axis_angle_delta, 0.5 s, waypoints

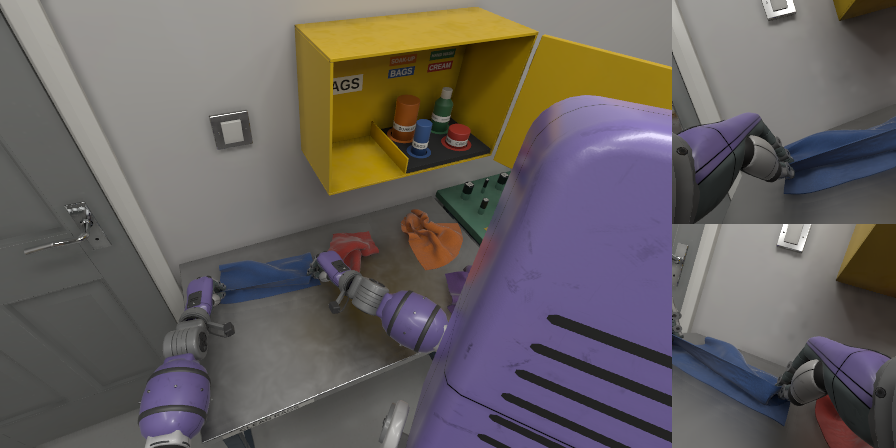R 670 -68 30, 50 34 -80, 85 0 53, 0, tips 12 46 123, 21 48 125, 3 52 127, -12 47 122. L 703 177 30, 50 -34 -80, -85 0 -53, 0, tips 16 -39 126, 22 -53 127, 3 -49 126, -13 -47 122. Base. Camera 89 118 824, 65 -28 -70, -38 -92 2

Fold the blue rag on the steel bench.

right position: -0.5 0.0 -0.5; rotation: 0.65 0.47 0.59 0.1; thumb: 0.9 3.7 -2.3; index: -0.4 -2.3 -1.3; middle: 0.2 -1.6 -0.9
left position: -0.5 0.0 -0.5; rotation: -0.66 0.47 -0.59 0.1; thumb: 0.6 -4.5 -2.6; index: -0.3 2.8 -1.4; middle: 0.2 1.2 -0.8; ring: 0.0 -0.1 0.0
base: -0.1 0.0 0.0
